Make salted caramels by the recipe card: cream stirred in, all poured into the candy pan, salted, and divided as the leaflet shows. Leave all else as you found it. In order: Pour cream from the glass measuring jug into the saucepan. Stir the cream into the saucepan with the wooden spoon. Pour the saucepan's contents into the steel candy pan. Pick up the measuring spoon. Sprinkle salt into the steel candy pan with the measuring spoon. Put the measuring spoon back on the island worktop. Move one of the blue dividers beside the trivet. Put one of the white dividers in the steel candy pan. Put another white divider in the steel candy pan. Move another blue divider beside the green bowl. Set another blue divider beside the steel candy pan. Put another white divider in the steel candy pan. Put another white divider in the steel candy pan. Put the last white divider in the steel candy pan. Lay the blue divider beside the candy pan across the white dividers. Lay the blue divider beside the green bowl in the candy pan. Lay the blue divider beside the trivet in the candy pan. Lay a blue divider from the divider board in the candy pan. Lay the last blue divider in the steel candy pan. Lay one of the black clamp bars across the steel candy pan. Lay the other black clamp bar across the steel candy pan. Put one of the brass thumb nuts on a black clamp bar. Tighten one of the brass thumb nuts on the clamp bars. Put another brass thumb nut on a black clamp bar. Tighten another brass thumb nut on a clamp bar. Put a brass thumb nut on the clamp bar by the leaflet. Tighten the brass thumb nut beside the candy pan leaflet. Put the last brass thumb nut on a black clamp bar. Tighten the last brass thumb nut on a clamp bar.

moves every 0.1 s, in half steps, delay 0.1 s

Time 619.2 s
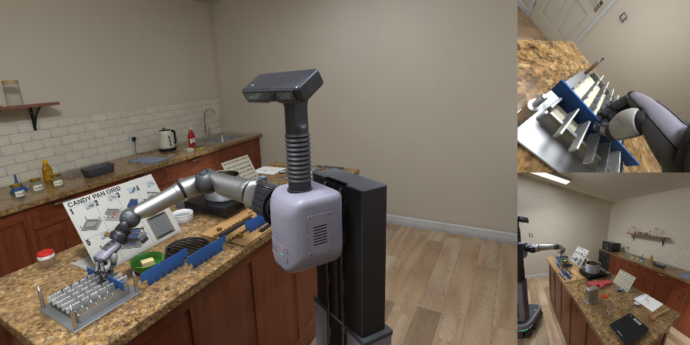C515 R362648512489599491439486422000t511535604i519544605m504545605r492536547e447585558

hold
hold
hold
hold
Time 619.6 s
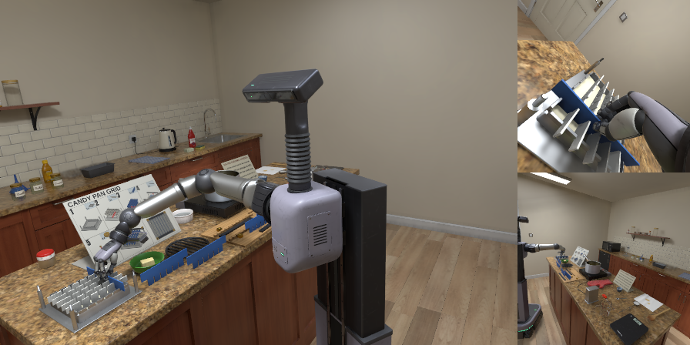C515 R362648512489599491439486422000t511535604i519544605m504545605r492536547e447585558

hold
hold
hold
Rt503522489i497486493m500489493
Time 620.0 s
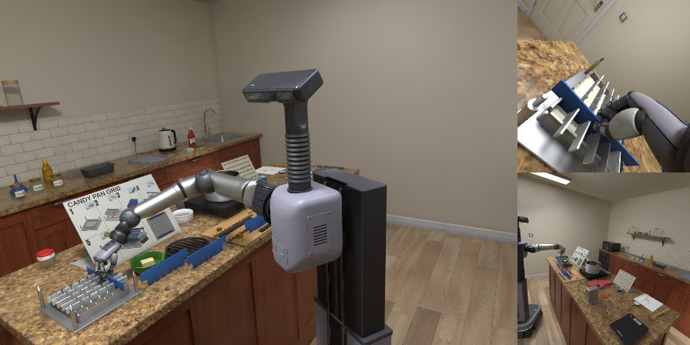C515 R362648512489599491439486422000t511535604i519544605m504545605r492536547e447585558

Rt501508497i499495498m500496498
Rt500499500i499501500m500501500
Rt500498500i499502500m500502500
Rt500497500i500503500m500503500
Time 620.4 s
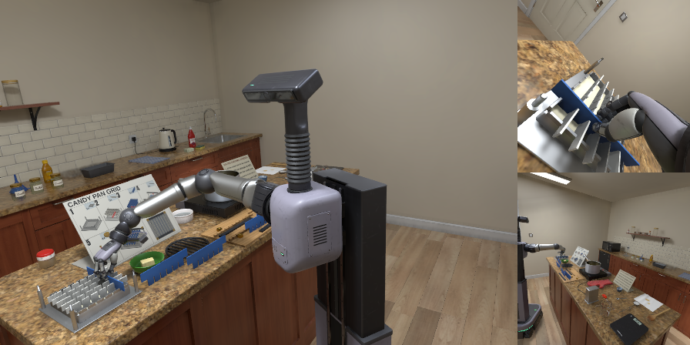C515 R362648512489599491439486422000t511533604i519545605m505546605r492536547e447585558

Ri500503500m500503500
hold
Ri499503500m499500500
hold
